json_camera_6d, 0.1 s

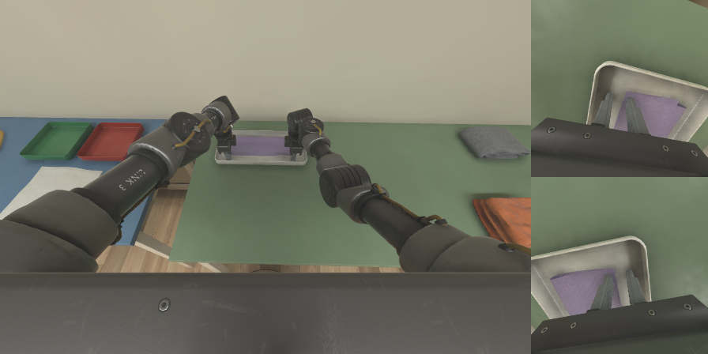R 122 -98 869, 0 51 86, 0 86 -51, 23. L -166 -103 873, 0 51 86, -1 -86 51, 24. Base. Head 0 57. Camera 699, 0 -54 -84
{"right": {"position": [0.122, -0.098, 0.869], "rotation": [1.000, 0.000, 0.006, 0.003, 0.860, -0.510], "gripper": 0.023}, "left": {"position": [-0.166, -0.103, 0.873], "rotation": [-1.000, 0.010, -0.001, -0.009, -0.862, 0.507], "gripper": 0.024}, "base": [0.000, 0.000, 0.000], "head": [0.000, 1.000]}

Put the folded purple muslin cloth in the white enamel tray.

{"right": {"position": [0.122, -0.106, 0.858], "rotation": [1.000, 0.000, 0.006, 0.003, 0.882, -0.472], "gripper": 0.023}, "left": {"position": [-0.166, -0.109, 0.861], "rotation": [-1.000, 0.010, -0.001, -0.009, -0.879, 0.476], "gripper": 0.024}, "base": [0.000, 0.000, 0.000], "head": [-0.003, 0.999]}
